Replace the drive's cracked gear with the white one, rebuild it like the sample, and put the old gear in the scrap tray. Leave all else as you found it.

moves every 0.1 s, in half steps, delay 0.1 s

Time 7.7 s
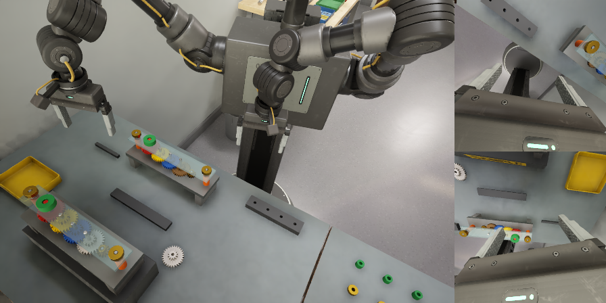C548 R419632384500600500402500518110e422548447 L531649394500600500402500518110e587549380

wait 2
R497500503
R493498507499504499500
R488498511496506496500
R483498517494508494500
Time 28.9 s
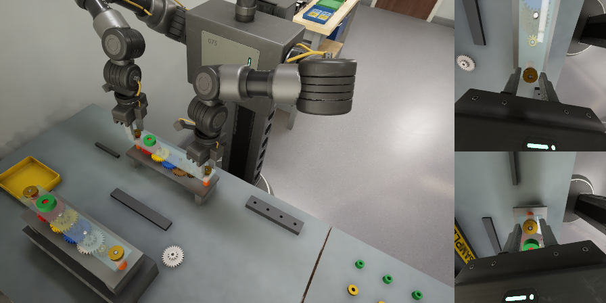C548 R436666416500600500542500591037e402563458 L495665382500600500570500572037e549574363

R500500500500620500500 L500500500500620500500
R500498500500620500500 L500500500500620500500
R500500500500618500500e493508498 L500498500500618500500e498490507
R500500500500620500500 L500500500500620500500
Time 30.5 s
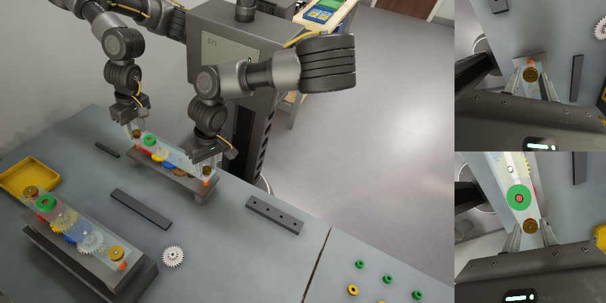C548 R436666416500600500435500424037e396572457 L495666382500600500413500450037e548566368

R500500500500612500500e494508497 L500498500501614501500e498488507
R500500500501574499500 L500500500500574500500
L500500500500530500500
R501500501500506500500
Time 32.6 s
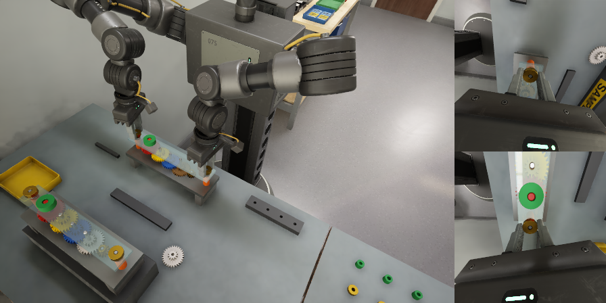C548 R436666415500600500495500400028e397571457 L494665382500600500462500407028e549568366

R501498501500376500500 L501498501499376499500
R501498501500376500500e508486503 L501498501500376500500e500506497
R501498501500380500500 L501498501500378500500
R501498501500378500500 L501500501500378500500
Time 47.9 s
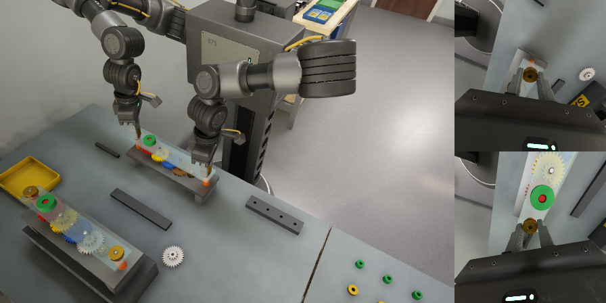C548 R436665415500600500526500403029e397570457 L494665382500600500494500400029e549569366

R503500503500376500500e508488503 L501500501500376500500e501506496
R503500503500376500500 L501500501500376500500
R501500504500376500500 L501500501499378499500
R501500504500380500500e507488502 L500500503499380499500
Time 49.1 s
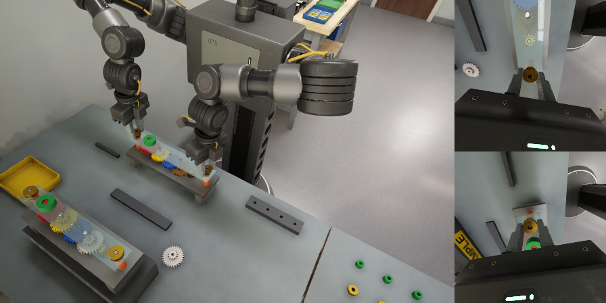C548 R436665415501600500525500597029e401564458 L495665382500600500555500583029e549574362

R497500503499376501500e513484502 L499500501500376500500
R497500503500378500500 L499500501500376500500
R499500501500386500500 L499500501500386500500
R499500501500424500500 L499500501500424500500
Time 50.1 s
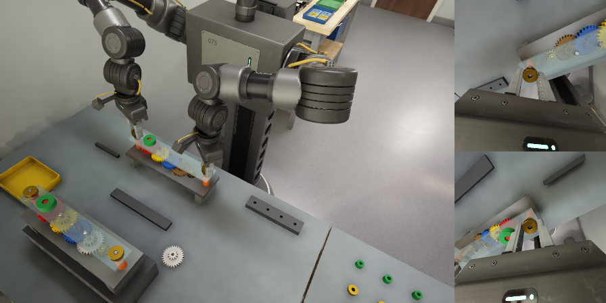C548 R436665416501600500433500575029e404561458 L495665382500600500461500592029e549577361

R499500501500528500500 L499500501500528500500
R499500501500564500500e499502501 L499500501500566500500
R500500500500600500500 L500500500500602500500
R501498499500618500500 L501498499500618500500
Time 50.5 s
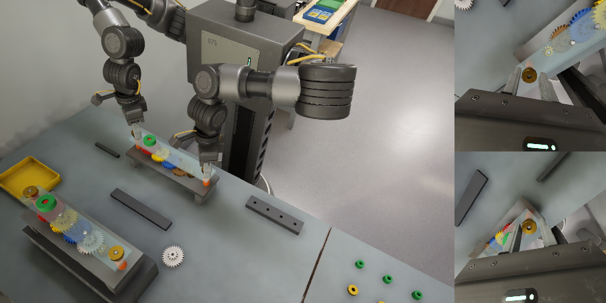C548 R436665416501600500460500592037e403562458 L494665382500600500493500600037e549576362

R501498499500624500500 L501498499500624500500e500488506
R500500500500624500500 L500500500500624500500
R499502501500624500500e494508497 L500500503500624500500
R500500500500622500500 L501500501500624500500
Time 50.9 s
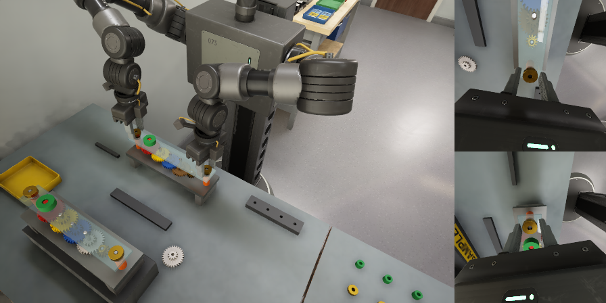C548 R436665416501600500545500589037e401564458 L494665382500600500572500570037e549574363

R500500500500622500500 L500500500500622500500e498486507
R501500501500622500500 L500500500500624500500
R501500501500622500500e496508499 L500498500500622500500
R500500500500624500500 L500500500500624500500
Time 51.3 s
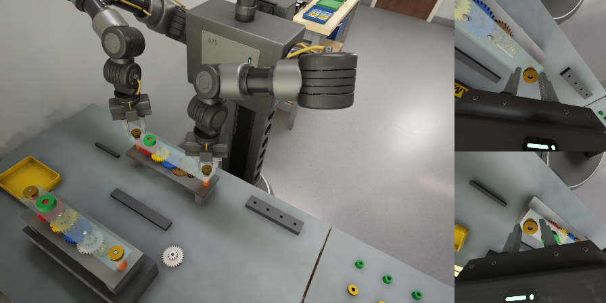C548 R436665416500600500599500512037e399566458 L494665382500600500598500478037e549572364

R500500500500622500500 L501500499500622500500e498488507
R500500500500622500500 L501500499500622500500
R500500500500622500500e496508499 L500500500500624500500
R500500500500622500500 L499500501500624500500
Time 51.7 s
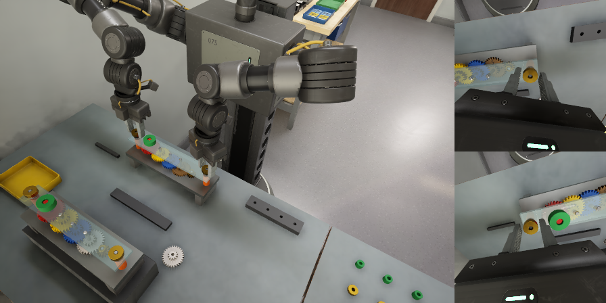C548 R436665416500600500580500440037e398568457 L495665382500600500555500417037e549570365

R500498500500624500500 L499498501500624500500e500486508
R500500500501622499500 L500498500500622500500
R500500500501622499500e496508499 L500500500500624500500
R500500500500622500500 L500500500501624501500
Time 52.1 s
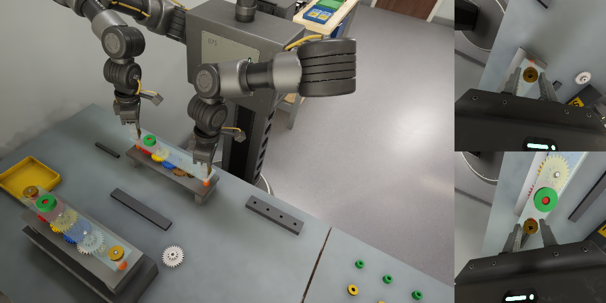C548 R436665416501600500505500400037e397570457 L495665382500600500471500404037e548568367

R500500500500622500500 L500500500501624501500e500490506
R501500501500622500500 L503500500500622500500
R501500501500624500500e497508497 L500500500500624500500
R501500501500624500500 L500500500500624500500
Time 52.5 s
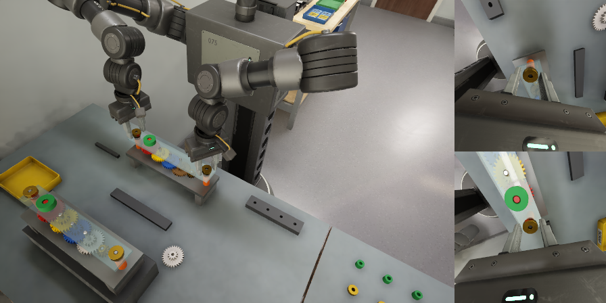C548 R436665416500600500420500440037e395573457 L495665382499600500404500472037e548566368

R500500500501614499500 L500500500500616500500e496488510
R500500500501574499500 L501500501500576500500
R500500500500530500500
hold
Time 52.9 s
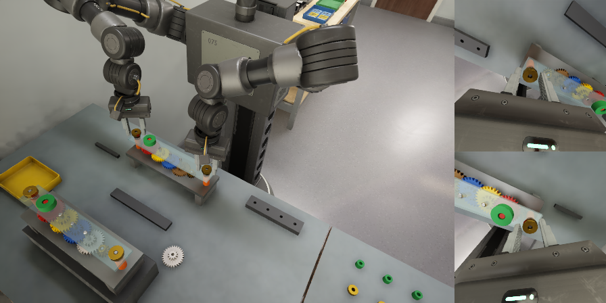C548 R436665416500600500400500491037e395574456 L495665382500600500404500527037e548564369

hold
R500500500500498500463 L500498500500500500463
hold
R500500500500500500500
L500500500
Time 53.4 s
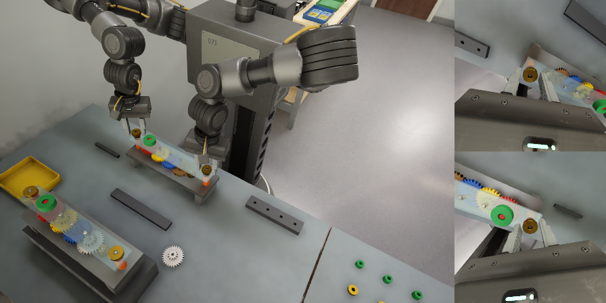C548 R436665416500600500400500491037e395574456 L495665382500600500404500527031e548564369

hold
hold
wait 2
R500500500500452500500 L500500500500452500500
R500500500500404500500e506490503 L500500500500402500500
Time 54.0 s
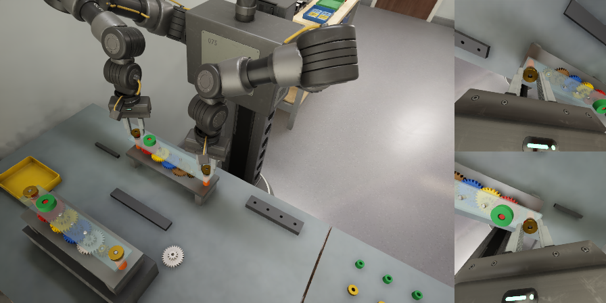C548 R436665416500600500400500491028e395574456 L495665382500600500404500527028e548564369

R500500500500378500500 L500500500500378500500
R501500501500378500500 L500500500500378500500
R501500501500376500500e507488502 L500500500500378500500e499506496
R501500501500376500500 L500500500500378500500
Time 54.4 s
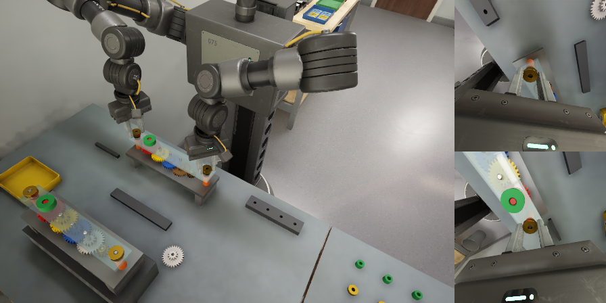C548 R436665415500600500434500425028e396573457 L495665382500600500412500453028e549566367

R501500501500376500500 L500500500500376500500
R501500501500378500500e507488502 L501500501500376500500
R501500501500378500500 L501500501500378500500
R501500501500378500500 L501500501500378500500e499508496
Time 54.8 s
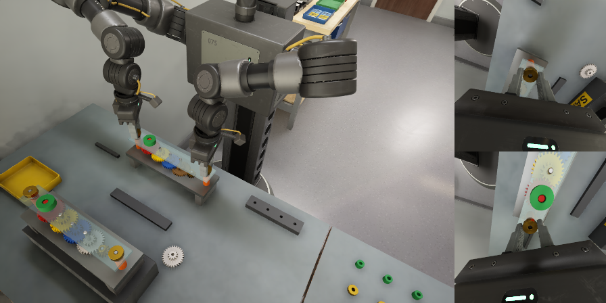C548 R436665415500600500525500403028e397569457 L494664382499600500489500401028e549569366

R500500503500376500500 L501500501500376500500
R500500503500378500500e507488504 L501500501500378500500
R500500503500378500500 L501500501500378500500
R500500503500378500500 L500500503500378500500e500506497
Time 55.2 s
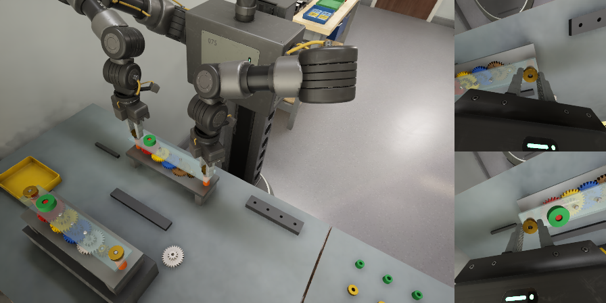C548 R436665415500600500586500448028e398568457 L494664382500600500562500421028e549570365

R500500503500378500500 L500500503500378500500
R500500503500378500500e507488502 L500500503500378500500
R500500503500378500500 L500500503500378500500
R500500503500376500500 L500500503500378500500e500508494
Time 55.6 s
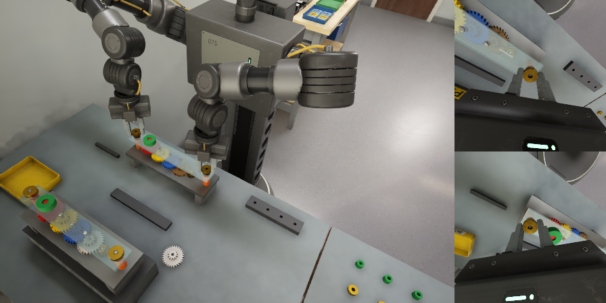C548 R436665415500600500595500532028e400566458 L495664381500600500600500496028e549572364

R500500503500378500500 L500500503500378500500
R500500503500376500500e510486504 L500500503500376500500
R500496503500376500500 L500498503500376500500
R500494503500376500500 L499496501500376500500e500504497
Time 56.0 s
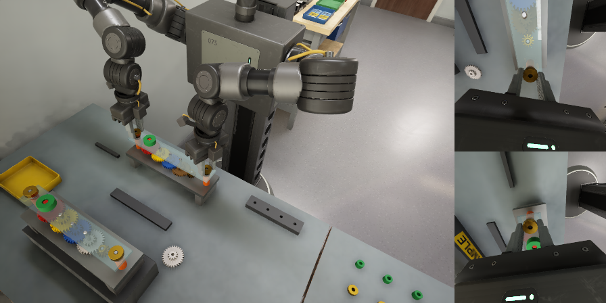C548 R436665415500600500537500593028e402564458 L495664381500600500567500574028e549574363

R500494503500378500500 L499494501500378500500
R499496501500388500500 L500496503500386500500
R499498501500426500500e508492503 L499500501500426500500
L499500501500470500500
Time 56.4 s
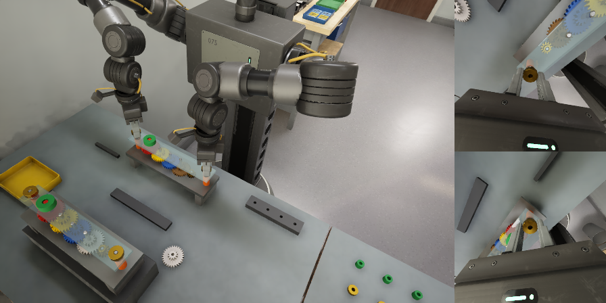C548 R436664416500600500454500589028e403561458 L495664382500600500488500599028e549575362

hold
hold
hold
hold
R500496500500488500500 L499498501500494500500e501488504
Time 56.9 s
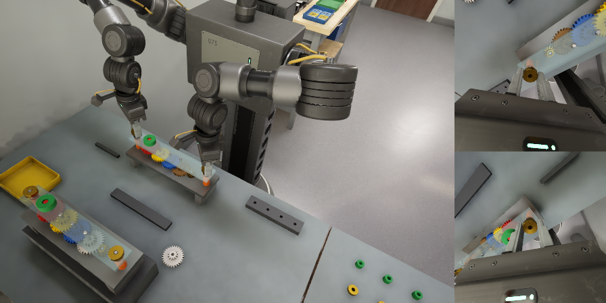C548 R436664416500600500443500582028e404560459 L495664382500600500475500597028e549576362

R500494500500474500500 L499496501500488500500e504480507
R499492501500466500500 L500494500500480500500e503476511
R499490501500468500500 L499492501500474500500
R500482500500478500500 L500490500500472500500
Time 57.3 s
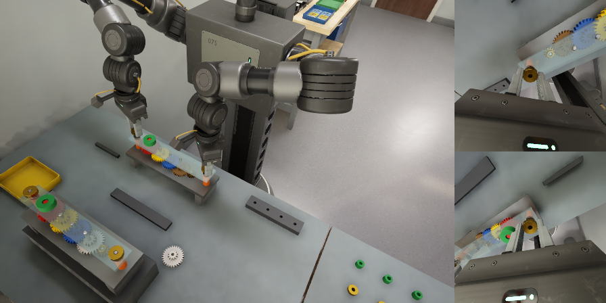C548 R436663416500600500431500573028e404560459 L495663382500600500468500595028e549573363

R500474500500492500500 L500490500499476501500
R496478496500506500500 L499484501
R489486491500516500500 L500478500500496500500
R478504480500530500500 L502480490501504499500
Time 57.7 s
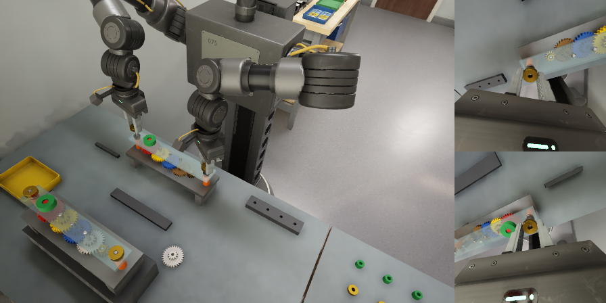C548 R436659415500600500427500568028e405557461 L494660382500600500453500588028e550571364

R468518470500544500500 L503492475500510500500
R461530462500554500500 L505514448500520500500
R457532461500558500500 L507534427500528500500e514520486
R456536460500562500500 L509546414500534500500
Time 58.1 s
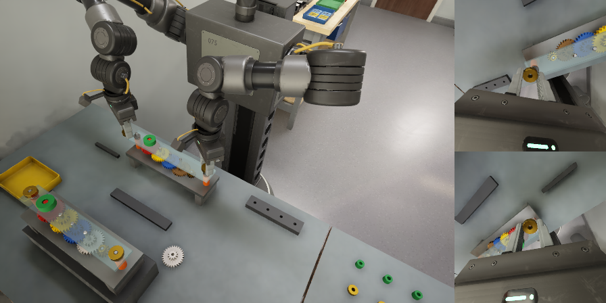C548 R430661410500600500448500585028e403561459 L495660377500600500460500592028e552571363

R456540460499562501500 L509548408500538500500
R461556462499554501500e479564470 L509552408499538501500
R468572470500544500500e478572468 L510558412499536501500
R481584483500528500500e482570470 L508576431499530501500
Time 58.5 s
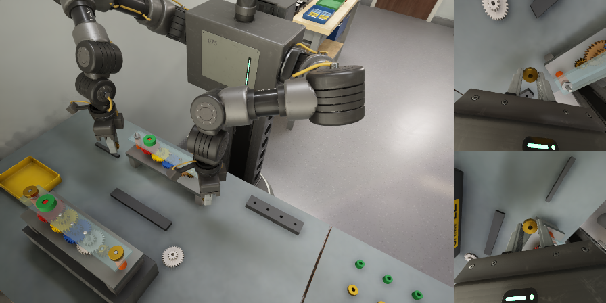C548 R421670402500600500487500599028e399572453 L497670358500600501484499599028e554578360

R490586493e484570474 L504590452499520499500
R499574499499502501500e481570483 L503588477499510499500e488564481
R501558501 L500570494
R500542503 L500550503
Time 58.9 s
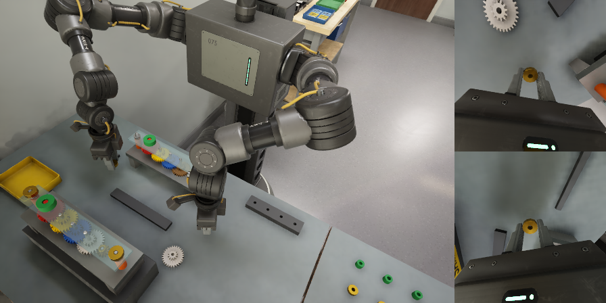C548 R418687399500600500500500600028e396586448 L498686347501600501500499600028e552589356

R501530501 L500534503499500501500
R501516501 L500516500
L500506500
hold
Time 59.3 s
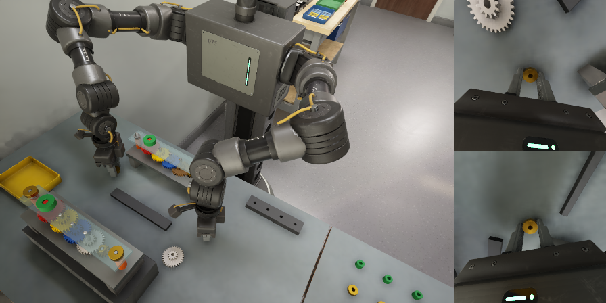C548 R418694399500600500500500600028e395592447 L498694347500600500500500600028e551595354

hold
R500500500500500500538 L501500501500500500540
L501500501500500500540
L500500500500500500540
L500500500500500500535
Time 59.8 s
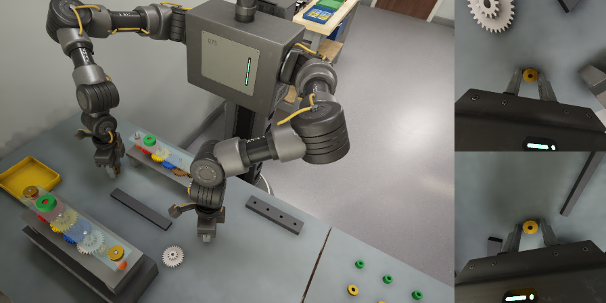C548 R418695399500600500500500600047e395592447 L498694347500600500500500600039e552596354

hold
hold
hold
hold
R500490500 L499490501
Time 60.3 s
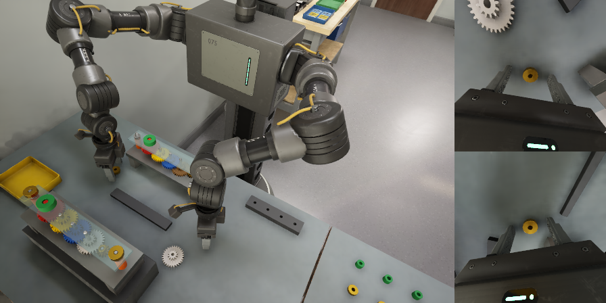C548 R418695400500600500500500600066e395592447 L498694347500600500500500600074e552596354

R500472500 L499474501
R500446500 L500462500500502500500
R501416501 L503462500500504500500
R503398500 L503464500500510500500
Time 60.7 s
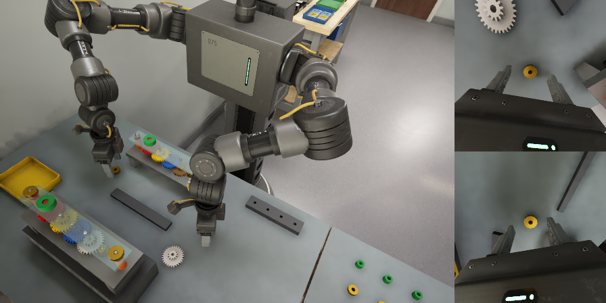C548 R418687399500600500500500600066e395588448 L498689347500600500501500600074e552593355

R506388500500502500500 L503462500500516500500
R527400502500510500500 L503456497500522500500
R555418505501520499500 L504452499500526500500e507458513
R583444506503528500500 L504448499500528500500
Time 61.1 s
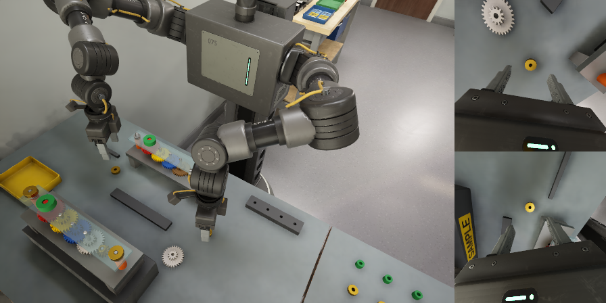C548 R424664400500600500507500600066e399573453 L498680347500600500516500599074e554585357

R602464505501536501500 L506448497500528500500
R612478504500538500500 L504450496501528499500
R613480505500540500500e554486467 L503450497501528499500
R605488505500536500500e556488466 L503452500500526500500
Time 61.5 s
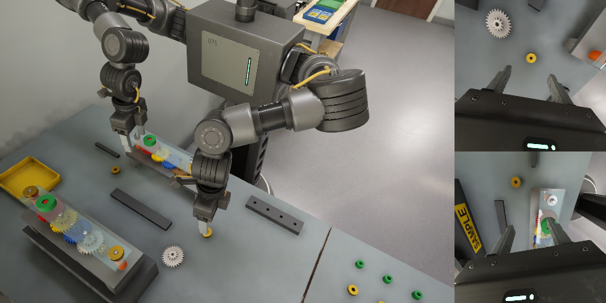C548 R443658400500600500529500596066e406570449 L499670347500600500533500594074e556579359

R593498505500532500500e550498466 L503456500500524500500
R571514504500524497500e535512470 L504464499500520500500
R541532502500514497500 L501474499500514500500
R514534500501506499500 L500484497500508500500
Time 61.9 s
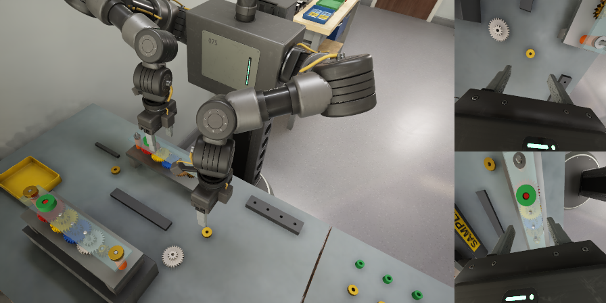C548 R461660401500600500549500587066e417570441 L500661346500600500549500587074e557572362

R503520500500502500500
R500504500
hold
hold
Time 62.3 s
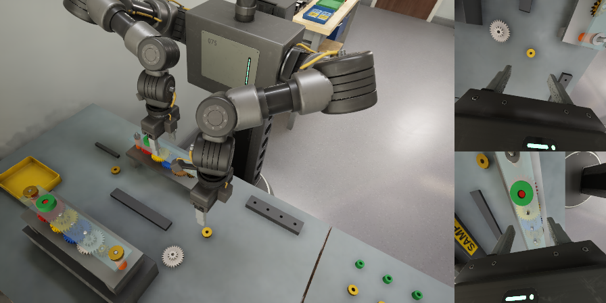C548 R461663401500600500550500587066e417572439 L500660346500600500550500587074e557572362

R500520500
R499538499
R500540500
R500528500
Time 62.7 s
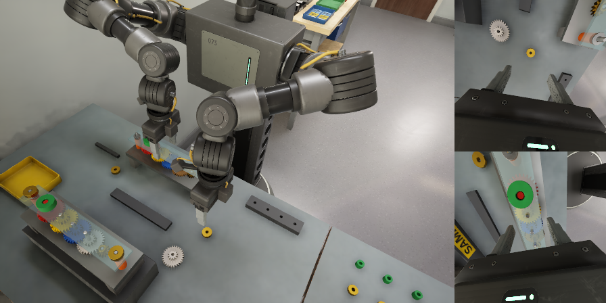C548 R461668401500600500550500587066e417576437 L500661346500600500550500587074e557572362

R500514500
R500504500
hold
hold
R500500500500500500460
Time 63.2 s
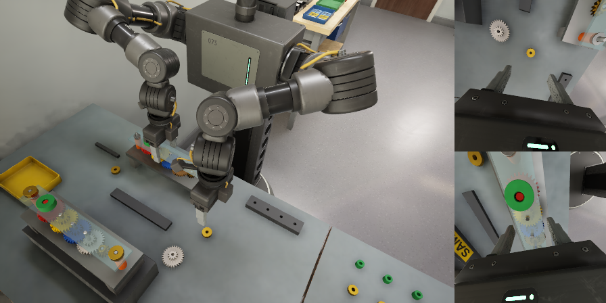C548 R461670401500600500550500587066e416577437 L500660346500600500550500587074e557572362

R500500500500500500460
R501500501500500500460
hold
R500500500500500500460
R500500500500502500490
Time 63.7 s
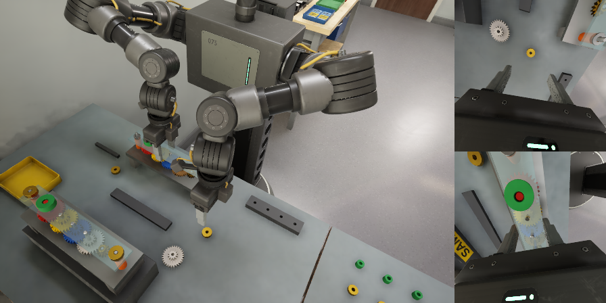C548 R461670401500600500550500587049e416577437 L500661346500600500550500587074e557572362

R500500500500502500490
R499500501500500500490
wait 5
R501490501
R501480501
R500472500
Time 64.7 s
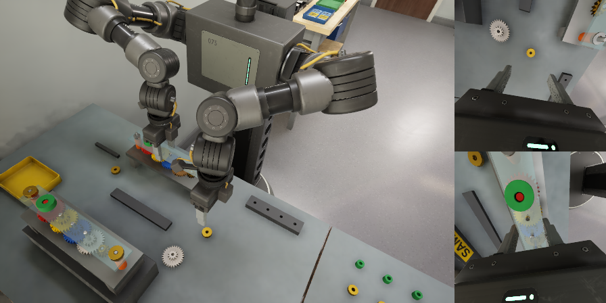C548 R461670401500600500550500587049e416577437 L500661346500600500550500587074e557572362

R500472500
R501470501
R500468500
R494456500
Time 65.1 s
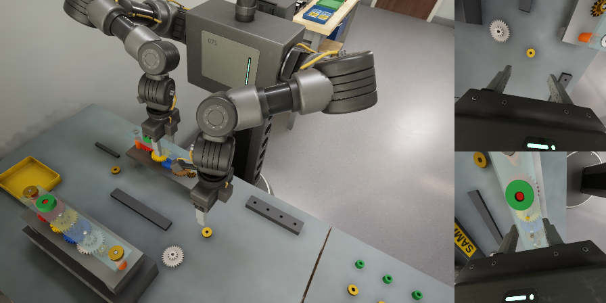C548 R461665401500600500550500587049e417574439 L500660346500600500550500587074e557572362

R486446500
R466448499
R445460498
R427482496
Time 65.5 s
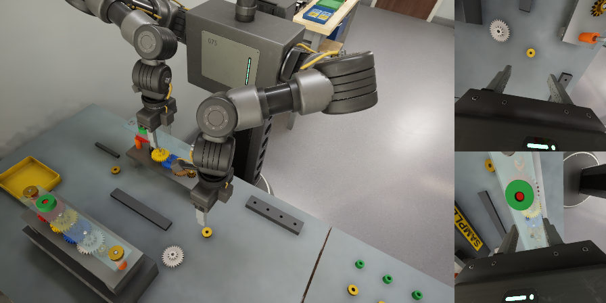C548 R458655401500600500550500587049e415568443 L500660346500600500550500587074e557572362

R419498494 L497500503
R419506494 L487502518
R422506494e468502525 L472502538
R421506496 L452504563
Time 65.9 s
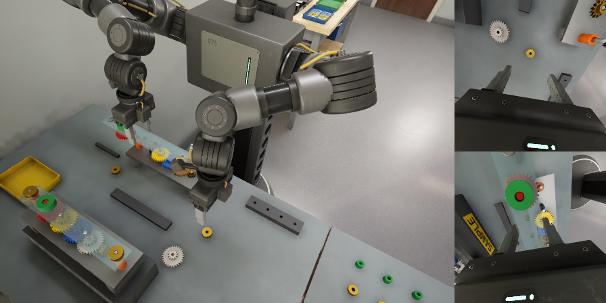C548 R440654400500600500550500587049e406568450 L498661348500600500550500587074e555572363

R421506496 L438506582
R418506496 L429506593e432496518
R418506496 L426506596e426496524
R421506496 L429508596e424500528
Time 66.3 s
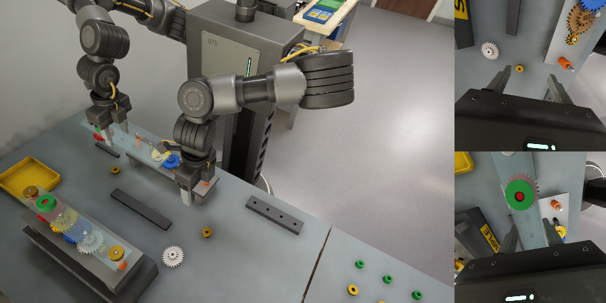C548 R424655399500600500550500587049e400569455 L486662365500600500550500587074e542571366

R424506496 L430508595e422504531
R422506494 L430508595e420506535
R422504494 L429506593e419508539
R432504496 L429508593e417510547
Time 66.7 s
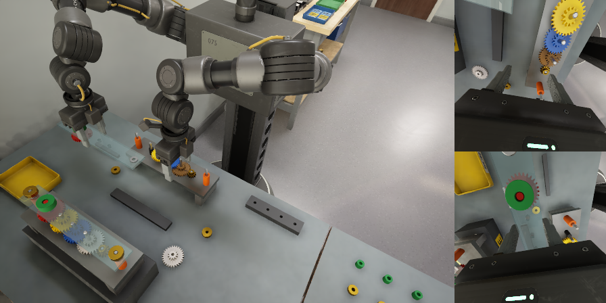C548 R409657398500600500550500587049e396571457 L473663382500600500550500587074e530572371

R448502498 L432508591e421508551
R472502499 L448506573
R490498498 L462502553
L483500525
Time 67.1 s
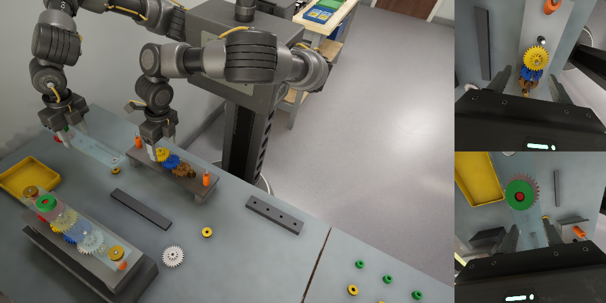C548 R398658397500600500550500587049e394573458 L459665400501600500550500587074e514573381

L494502508
hold
hold
L501498501
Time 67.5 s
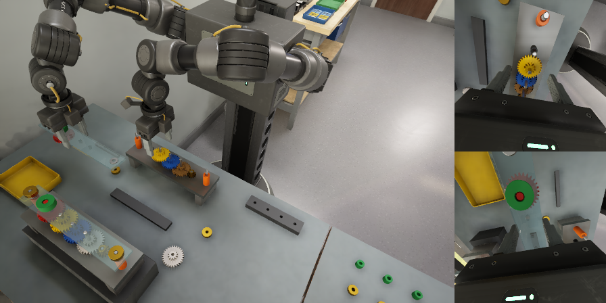C548 R398658397500600500550500587049e394573458 L457665404500600500550500587074e511574383

L503502500
R501498501 L501512499
L501526499
L501534499
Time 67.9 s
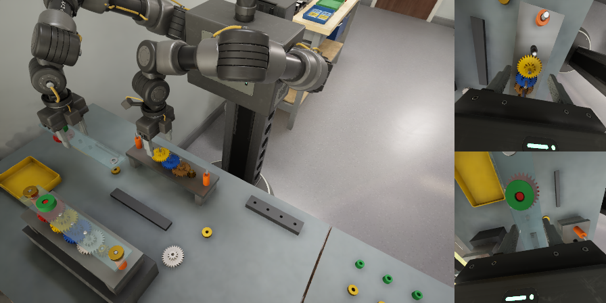C548 R398658397500600500550500587049e394573458 L457666404500600500550500587074e511575383

L501536499
L500532500
L501522501
L501510501
